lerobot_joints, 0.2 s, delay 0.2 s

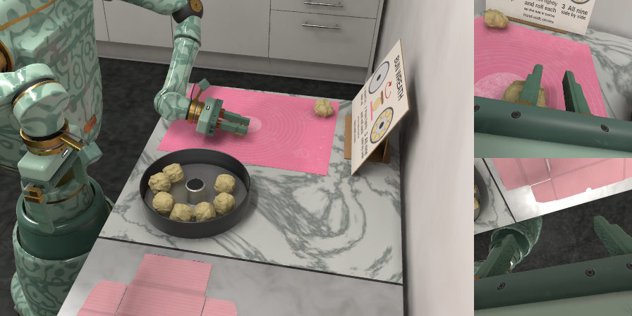R joints 16 115 -4 122 144 -99 58, 342 -418 308, 0 0 -100, 0 -100 0, 110. L joints 63 39 -116 109 0 -106 -26, 495 200 47, 97 9 -22, 9 -100 0, 30. Torso joints 333. Base. Camera 794 -999 964, -20 74 -64, 97 26 0
{"right_j1.pos": 15.8, "right_j2.pos": 114.5, "right_j3.pos": -3.5, "right_j4.pos": 121.5, "right_j5.pos": 144.1, "right_j6.pos": -98.7, "right_j7.pos": 57.5, "right_grip.pos": 100, "left_j1.pos": 62.7, "left_j2.pos": 39.4, "left_j3.pos": -115.7, "left_j4.pos": 108.8, "left_j5.pos": -0.1, "left_j6.pos": -106.2, "left_j7.pos": -25.9, "left_grip.pos": 27, "t1.pos": 332.7, "forward.pos": 0.0, "left.pos": 0.0, "turn_left.pos": 0.0}

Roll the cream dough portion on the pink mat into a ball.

{"right_j1.pos": 15.8, "right_j2.pos": 114.5, "right_j3.pos": -3.5, "right_j4.pos": 121.5, "right_j5.pos": 144.1, "right_j6.pos": -98.7, "right_j7.pos": 57.5, "right_grip.pos": 100, "left_j1.pos": 63.6, "left_j2.pos": 50.5, "left_j3.pos": -121.7, "left_j4.pos": 114.5, "left_j5.pos": -7.9, "left_j6.pos": -104.3, "left_j7.pos": -21.5, "left_grip.pos": 27, "t1.pos": 332.4, "forward.pos": 0.1, "left.pos": -0.1, "turn_left.pos": 0.0}
